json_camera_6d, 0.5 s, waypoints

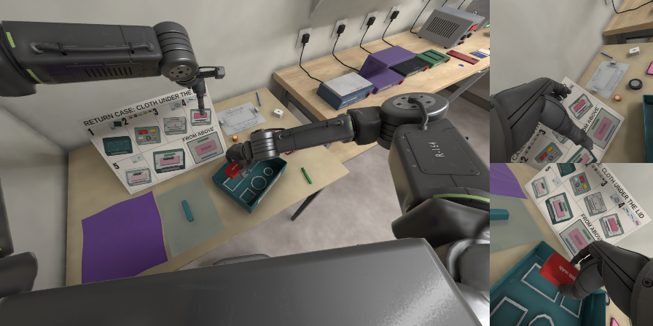R -32 9 618, 0 54 84, -77 -54 35, 23, tips 12 15 104, 13 63 105, 5 38 53, -8 35 47, -18 35 42. L -127 -186 514, 0 54 84, 12 83 -54, 81, tips 13 10 103, 18 -89 104, 3 -90 105, -11 -90 102, -24 -88 86. Base. Camera 1458, 0 -54 -84
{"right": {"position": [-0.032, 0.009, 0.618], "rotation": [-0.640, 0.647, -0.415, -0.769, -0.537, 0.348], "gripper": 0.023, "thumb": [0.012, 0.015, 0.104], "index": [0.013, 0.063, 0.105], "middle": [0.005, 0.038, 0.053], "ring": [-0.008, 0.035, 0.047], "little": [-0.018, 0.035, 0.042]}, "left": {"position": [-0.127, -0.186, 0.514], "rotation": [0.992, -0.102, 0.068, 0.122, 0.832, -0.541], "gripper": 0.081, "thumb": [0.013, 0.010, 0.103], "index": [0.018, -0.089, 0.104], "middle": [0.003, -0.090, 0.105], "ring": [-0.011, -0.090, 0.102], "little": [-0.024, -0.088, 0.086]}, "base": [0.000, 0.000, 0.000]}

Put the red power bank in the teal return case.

{"right": {"position": [-0.037, 0.042, 0.667], "rotation": [-0.625, 0.654, -0.426, -0.780, -0.526, 0.337], "gripper": 0.008, "thumb": [0.015, 0.037, 0.098], "index": [0.015, 0.040, 0.098], "middle": [0.005, 0.038, 0.053], "ring": [-0.009, 0.035, 0.048], "little": [-0.018, 0.035, 0.042]}, "left": {"position": [-0.127, -0.186, 0.514], "rotation": [0.993, -0.102, 0.068, 0.122, 0.833, -0.540], "gripper": 0.081, "thumb": [0.013, 0.010, 0.103], "index": [0.018, -0.089, 0.104], "middle": [0.003, -0.090, 0.105], "ring": [-0.011, -0.090, 0.102], "little": [-0.024, -0.088, 0.086]}, "base": [0.000, 0.000, 0.000]}
